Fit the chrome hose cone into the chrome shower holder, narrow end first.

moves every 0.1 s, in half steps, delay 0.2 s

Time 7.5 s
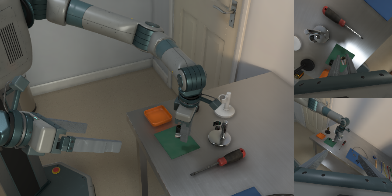C538 R469626377569558544567473431128e363645332 L527696444498600509460507409022e495636517

L500486502501498494500
L502474502501494487500
L509458502499490478500
L513450505498486472500
L521442510498484466500
L527442510499482461500
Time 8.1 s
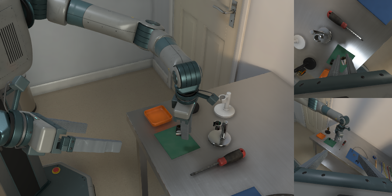C538 R469626377569558544567473431128e363645332 L528691444509599508466511407022e496634519

L531446511498482457500
L536452512498480457500e509466512
L538460516496480458500e509470510
L543464517496480458500e506474509
L541472519496482458500e506474509
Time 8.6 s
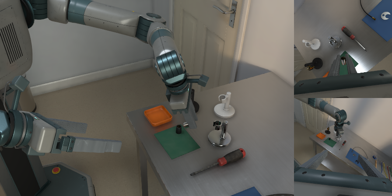C538 R469626377569558544567473431128e363645332 L537679446541591511486517402022e498627523

L544476521498482455500e507462505
L544484521498482455500e508454498
L544486521498480455500e507450486
L542492521496480458500e505454478
L539494520496482458500e502464475
